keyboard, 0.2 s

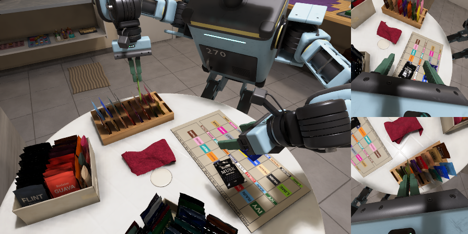R -126 366 610, 6 99 -15, -98 3 -22, 5. L 147 388 367, -46 71 54, 75 0 66, 76. Base. Camera 570, 0 66 75, 100 0 0

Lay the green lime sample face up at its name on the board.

R> d40 s34 k3 e10 l6
